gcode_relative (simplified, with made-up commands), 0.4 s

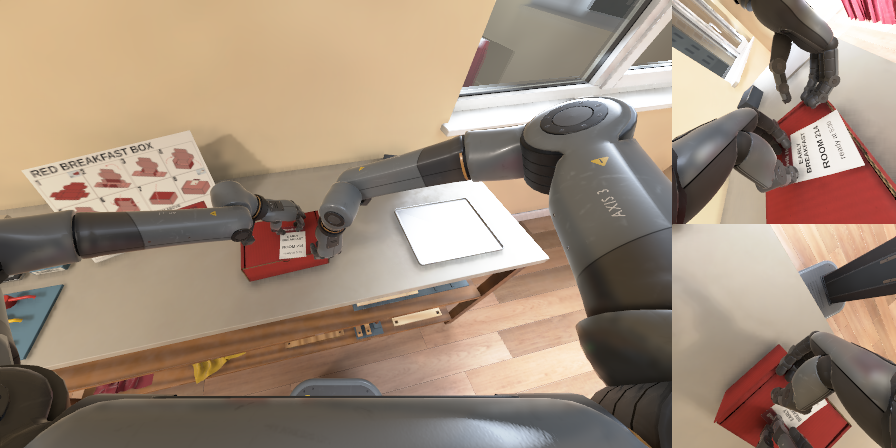R 515 41 108, 65 43 -63, -63 -16 -76, 19, tips 17 29 123, 25 65 125, 6 66 125, -14 65 121. L 553 140 97, 18 3 -98, -41 91 -5, 28, tips 17 -25 124, 26 -70 125, 6 -70 124, -15 -70 121. Base. Head 0 52. Camera 123 -1 669, 62 0 -79, 0 -100 0

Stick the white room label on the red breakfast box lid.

T1 G91 G1 X0.0 Y0.0 Z0.0 A0.0 B0.0 C0.0 S25.4
T1 M100 (middle) 0.0 -0.7 -1.0
T2 G91 G1 X1.8 Y0.7 Z0.9 A0.0 B0.0 C0.4 S32.6
T2 M100 (thumb) 0.0 1.2 -0.1
